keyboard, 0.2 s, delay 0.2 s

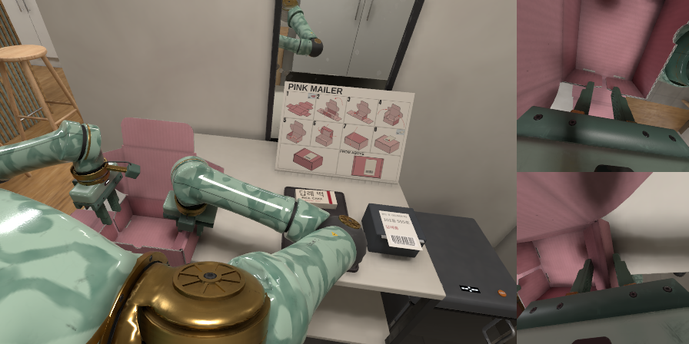R -144 541 438, -17 96 22, 98 19 -8, 35. L -336 514 455, 0 100 2, -12 2 -99, 32. Base. Camera 597, 3 63 78, 100 -5 0

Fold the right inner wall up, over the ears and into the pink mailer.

R> f9 i4 e1 l2 x7 L> z3
